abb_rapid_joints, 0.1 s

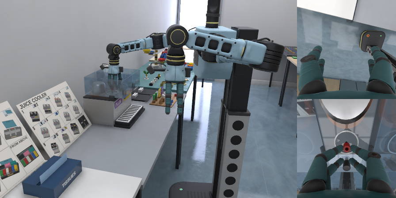R joints 81 24 -88 66 -96 85 -36, 572 -134 228, -1 1 -100, -20 -98 -1, 14, tips 19 -14 132, 19 16 131, -19 14 131, -19 -14 131. L joints 87 124 -73 119 -81 102 -94, 236 528 377, 0 0 -100, 0 -100 0, 112, tips 19 66 131, 19 -66 131, -19 -66 131, -19 66 131. Torso joints 749. Base. Camera 259 1354 677, 7 -94 -33, -100 -8 2
T_ROB_R: MoveAbsJ [80.9,23.8,-87.6,66.0,-96.4,85.3,-36.1], vmax, fine, tool0;
T_ROB_R: g_MoveTo 13.7;
T_ROB_R: Set_thumb [18.9,-14.0,131.5];
T_ROB_R: Set_index [18.6,16.0,131.2];
T_ROB_R: Set_middle [-18.6,13.9,130.6];
T_ROB_R: Set_ring [-18.6,-14.3,130.6];
T_ROB_L: MoveAbsJ [86.6,124.1,-72.8,118.9,-81.2,101.6,-94.0], vmax, fine, tool0;
T_ROB_L: g_MoveTo 111.7;
T_ROB_L: Set_thumb [18.6,66.1,131.0];
T_ROB_L: Set_index [18.6,-66.1,131.0];
T_ROB_L: Set_middle [-18.6,-66.1,131.0];
T_ROB_L: Set_ring [-18.6,66.1,131.0];
Set_torso [749.0];
Set_base [0.0,0.0,0.0];

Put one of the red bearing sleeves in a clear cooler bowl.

T_ROB_R: MoveAbsJ [80.2,23.5,-87.9,65.4,-96.7,84.5,-36.3], vmax, fine, tool0;
T_ROB_R: g_MoveTo 10.5;
T_ROB_R: Set_thumb [18.9,-12.8,131.2];
T_ROB_R: Set_index [18.6,14.3,130.8];
T_ROB_R: Set_middle [-18.6,13.3,130.4];
T_ROB_R: Set_ring [-18.6,-13.7,130.5];
Set_base [0.0,0.1,0.0];
